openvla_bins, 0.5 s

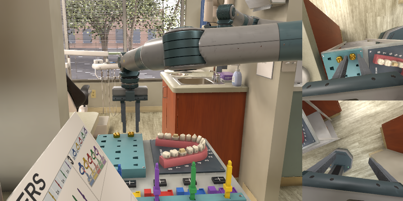R 345 -158 1240, 0 97 24, 44 -22 87, 128. L -78 110 987, 0 97 24, 100 -2 8, 37. Base. Camera 374, 0 -97 -24

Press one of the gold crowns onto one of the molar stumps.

128 128 128 128 128 128 255 128 137 130 128 128 128 74 128 128 128
